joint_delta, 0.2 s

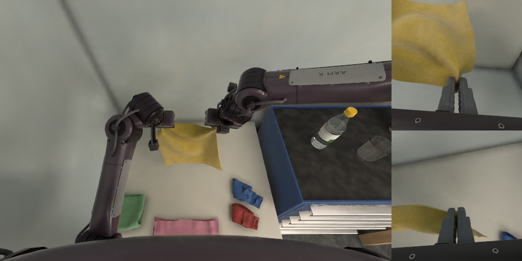R joints 100 33 -116 107 -50 -20 -18, 532 -71 1111, 43 17 -89, 0 -98 -18, 3. L joints 9 0 -9 110 -38 -94 45, 531 122 1108, 43 -1 -90, 1 100 0, 5. Torso joints 941. Base. Head 0 54. Camera 129 -1 1642, 58 0 -82, 0 -100 0

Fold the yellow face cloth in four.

R500500500500500500499497 L500500500500500500500501 B500500500
